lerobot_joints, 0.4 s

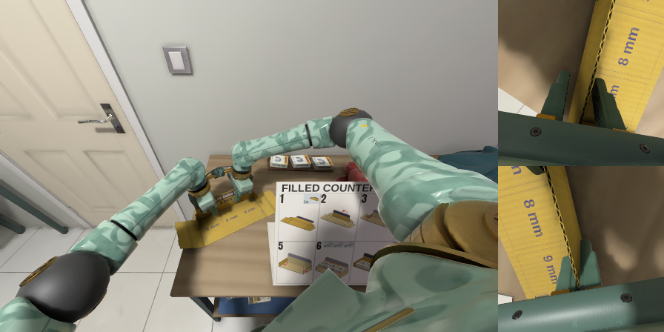R joints 92 44 -110 93 109 -68 -18, 506 -222 40, 3 17 -99, 100 -10 2, 1. L joints 71 -14 -73 46 90 -94 -11, 513 -127 38, -1 -19 -98, -100 9 -1, 28. Torso joints 318. Base. Head -33 42. Camera 144 -46 561, 63 -41 -67, -54 -84 0
{"right_j1.pos": 92.2, "right_j2.pos": 44.4, "right_j3.pos": -110.0, "right_j4.pos": 92.8, "right_j5.pos": 108.5, "right_j6.pos": -67.9, "right_j7.pos": -18.2, "right_grip.pos": 1, "left_j1.pos": 71.2, "left_j2.pos": -14.0, "left_j3.pos": -73.2, "left_j4.pos": 46.0, "left_j5.pos": 90.2, "left_j6.pos": -94.3, "left_j7.pos": -10.9, "left_grip.pos": 25, "t1.pos": 317.7, "forward.pos": 0.0, "left.pos": 0.0, "turn_left.pos": 0.0, "pan.pos": -32.9, "tilt.pos": 41.7}

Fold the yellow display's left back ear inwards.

{"right_j1.pos": 92.2, "right_j2.pos": 44.4, "right_j3.pos": -110.0, "right_j4.pos": 92.8, "right_j5.pos": 108.5, "right_j6.pos": -67.9, "right_j7.pos": -18.3, "right_grip.pos": 30, "left_j1.pos": 71.3, "left_j2.pos": -14.1, "left_j3.pos": -73.2, "left_j4.pos": 45.8, "left_j5.pos": 90.3, "left_j6.pos": -94.4, "left_j7.pos": -10.9, "left_grip.pos": 0, "t1.pos": 317.6, "forward.pos": 0.0, "left.pos": 0.0, "turn_left.pos": 0.0, "pan.pos": -32.9, "tilt.pos": 41.7}
